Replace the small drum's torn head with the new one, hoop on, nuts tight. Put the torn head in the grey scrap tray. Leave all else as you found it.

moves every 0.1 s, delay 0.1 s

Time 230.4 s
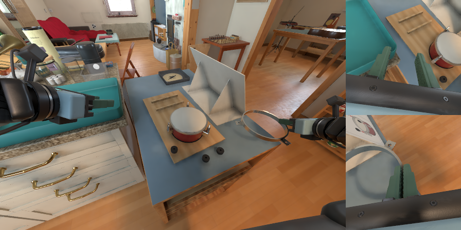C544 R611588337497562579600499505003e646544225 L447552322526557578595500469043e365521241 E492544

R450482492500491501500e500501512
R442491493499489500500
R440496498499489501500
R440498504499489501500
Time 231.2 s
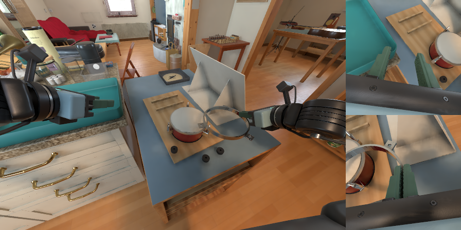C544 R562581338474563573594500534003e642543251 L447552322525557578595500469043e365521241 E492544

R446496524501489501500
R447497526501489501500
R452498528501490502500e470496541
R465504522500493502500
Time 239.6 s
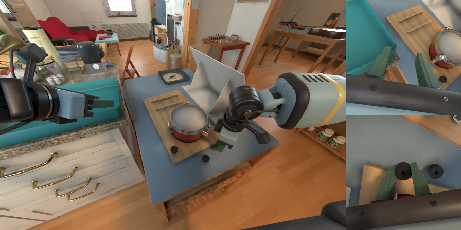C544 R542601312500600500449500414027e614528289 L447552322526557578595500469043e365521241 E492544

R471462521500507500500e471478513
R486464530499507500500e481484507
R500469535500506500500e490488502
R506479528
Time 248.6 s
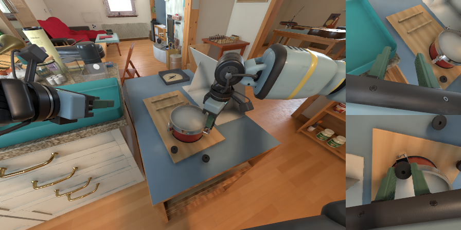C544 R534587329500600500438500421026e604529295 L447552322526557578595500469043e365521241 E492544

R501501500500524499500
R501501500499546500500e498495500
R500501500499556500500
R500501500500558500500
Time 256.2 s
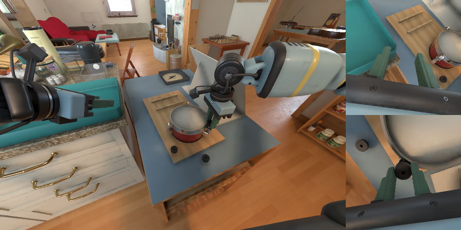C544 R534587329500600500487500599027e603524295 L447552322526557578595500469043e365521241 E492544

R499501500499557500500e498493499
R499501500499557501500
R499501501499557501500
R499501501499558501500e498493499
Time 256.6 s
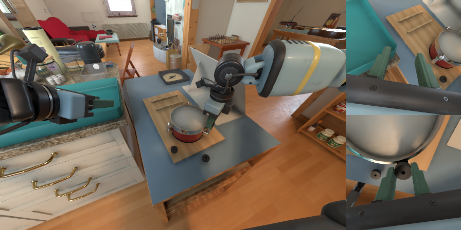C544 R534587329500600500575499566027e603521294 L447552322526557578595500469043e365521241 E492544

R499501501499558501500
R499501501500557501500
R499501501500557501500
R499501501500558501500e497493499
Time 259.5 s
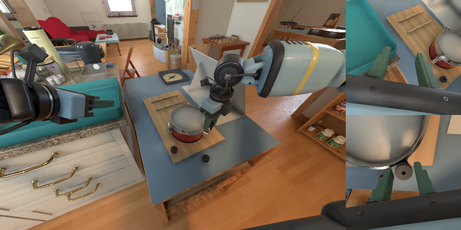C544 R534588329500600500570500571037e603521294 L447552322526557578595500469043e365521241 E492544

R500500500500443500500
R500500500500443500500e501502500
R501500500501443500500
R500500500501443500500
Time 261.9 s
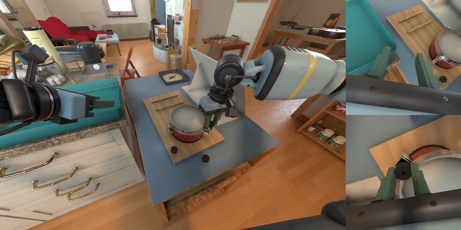C544 R534588329500600500401500490026e604528295 L447553322526557578595500469043e365521241 E492544

R500500500499558500500
R500500500500558500500
R500500500500557500500e500495499
R500500500499557500500
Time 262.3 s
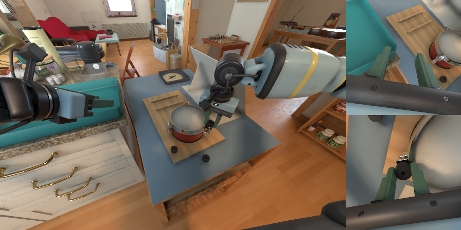C544 R534588329500600500422500562026e604526295 L447552322526557578595500469043e365521241 E492544

R500500500499557500500e499494499
R500500500500557500500
R500500500500557500500
R500500500499558500500e499494499
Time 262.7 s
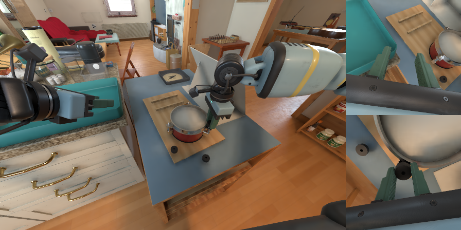C544 R534588329500600500497500600026e603524295 L447552322526557578595500469043e365521241 E492544

R500500500499557500500
R500500500500557500500
R500501500500557501500e498493499
R500501500499557501500
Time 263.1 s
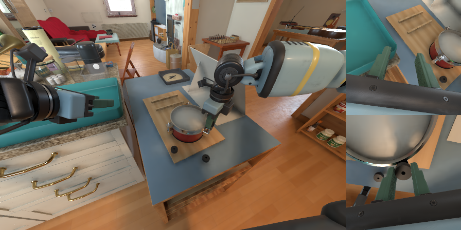C544 R534588329500600500582499557026e603521294 L447552322526557578595500469043e365521241 E492544

R500501500499557501500
R500501500499557501500
R500501500499558501500e498491498
R500501500500557501500
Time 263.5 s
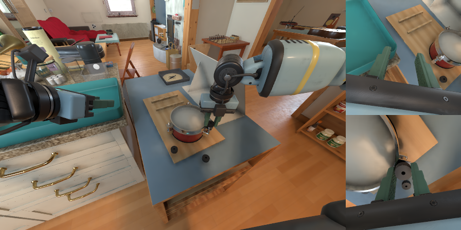C544 R534588329500600500599500485026e602519294 L447552322526557578595500469043e365521241 E492544

R500501500500557500500
R500501500500557500500
R500501500500557501500e497492498
R500501500500557501500
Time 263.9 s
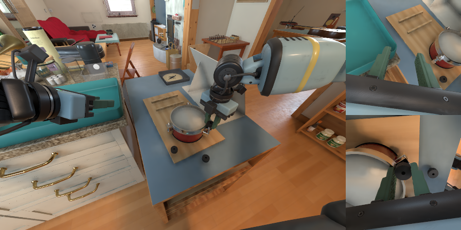C544 R534588329500600500542500409026e601514293 L447552322526557578595500469043e365521241 E492544

R500501500499553500511
R500501500499533500500
hold
R500499500501502501500
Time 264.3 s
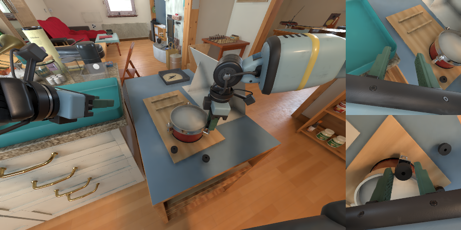C544 R534588329501600500492500400037e600513293 L447552322526557578595500469043e365521241 E492544

hold
R500500500500500500500
hold
hold
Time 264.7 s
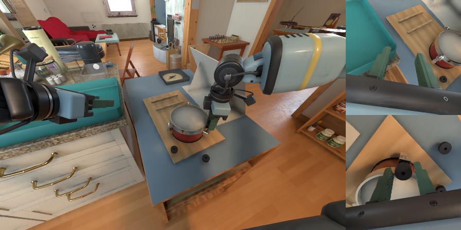C544 R534588329500600500491500400037e600513292 L447552322526557578595500469043e365521241 E492544

hold
R500500500500475500500
R500500500500450500500e502507502
R500500501501443500500
R500500501501442500500e502505501
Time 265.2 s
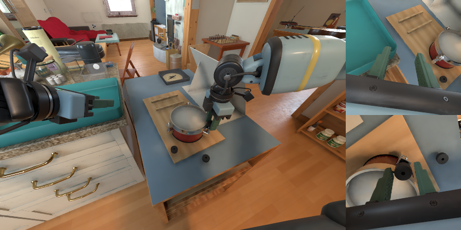C544 R534588329500600500528500404037e601514293 L447552322526557578595500469043e365521241 E492544

R500500500500442500500
R500499500500442500500
R500500500501442500500
R500500500501442500500e502506501
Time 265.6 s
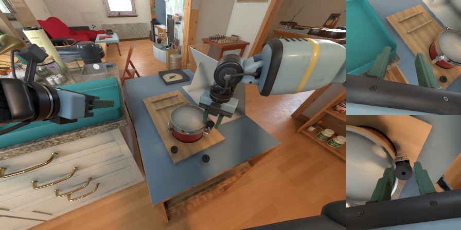C544 R534588329500600500592500461037e602518294 L447552322526557578595500469043e365521241 E492544

R500500500500442500500
R499499500500442500500
R500501500500442500500e501505501
R500500500501442500500
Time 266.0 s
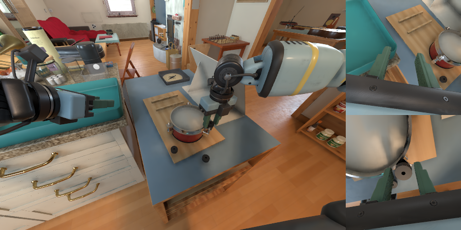C544 R534588329500600500589500546037e603521294 L447552322526557578595500469043e365521241 E492544

R500500500501442500500
R500500500500442500500e501506501
R500500500500442500500
R499500500500442500500e500504501
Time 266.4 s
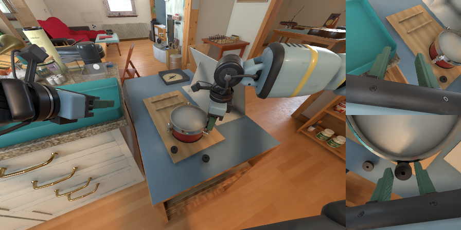C544 R534588329500600500519500598037e603524295 L447552322526557578595500469043e365521241 E492544

R500500500500442500500
R500499501500442500500e500504501
R500500501500442500500
R500501500500446500500e500504501
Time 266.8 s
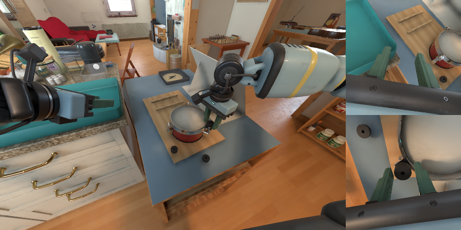C544 R534588329500600500436500577037e603526295 L447552322526557578595500469043e365521241 E492544

R500500500500467500500
R500500500500489500463
hold
hold
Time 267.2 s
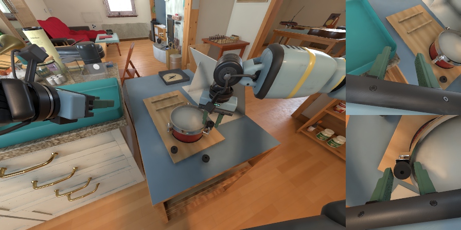C544 R534588329500600500406500535037e603527295 L447552322526557578595500469043e365521241 E492544

R499500500
hold
hold
R499500500500523500500
R499500500500546500500e500496499
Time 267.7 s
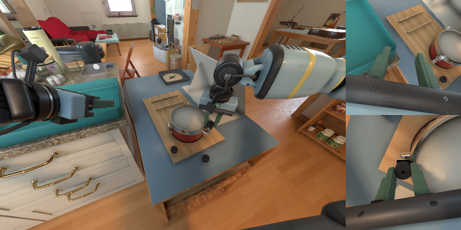C544 R534588329500600499408501539026e603527295 L447552322526557578595500469043e365521241 E492544

R499500500500553500500
R499500500500553500500
R499500500500555500500e499494499
R498500501500555500500
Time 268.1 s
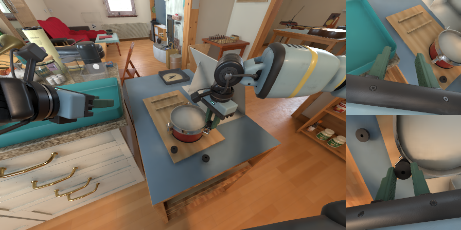C544 R534588329500600500474500597026e603525295 L447552322526557578595500469043e365521241 E492544

R498500501500554500500
R499500501500554500500e499494499
R499500501500554500500
R499499502500553500500
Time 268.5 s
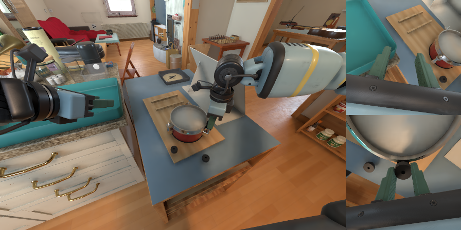C544 R534588329500600500553500585026e603523294 L447552322526557578595500469043e365521241 E492544

R498499502500546500500e497494500
R498500501500539501500
R498500501500536501500
R499499502500535501500e498494499
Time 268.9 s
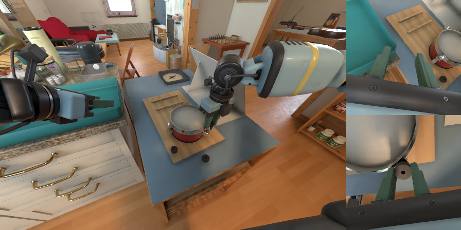C544 R534588329500600500590500544026e603521294 L447552322526557578595500469043e365521241 E492544

R499499502500535501500
R499499502500536501500
R499499501500535501500
R499499501500535501500
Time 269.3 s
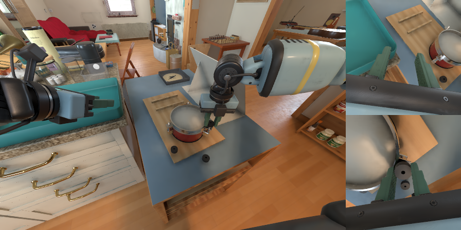C544 R534588329501600500600499492026e602519294 L447552322526557578595500469043e365521241 E492544

R499499501500535501500e498494499
R499499501500535501500
R499499501500535501500
R499499501500535501500
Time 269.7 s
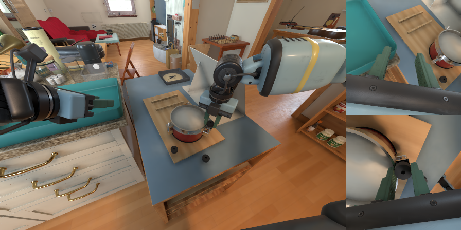C544 R534588329501600500582500443026e601517294 L447552322526557578595500469043e365521241 E492544

R499499501500535501500
R500499501500533500500e497493499
R500499501500526500500
R500500500500492500500
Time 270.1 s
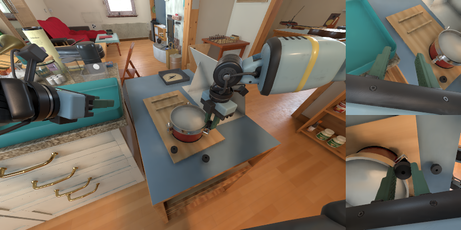C544 R534588329500600500545500411026e601515293 L447552322526557578595500469043e365521241 E492544

hold
hold
hold
hold
R500500500500499500518
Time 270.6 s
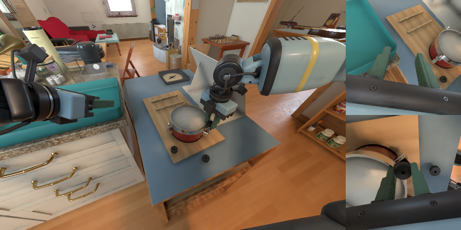C544 R534588329500600500555500416026e601516293 L447552322526557578595500469043e365521241 E492544

hold
hold
hold
R500496499
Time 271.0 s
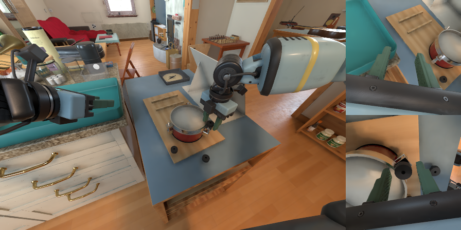C544 R534588329500600500555500417044e601516293 L447552322526557578595500469043e365521241 E492544

R500485497
R499478496500493500500
R499484495500473500500
R499494494500455500500
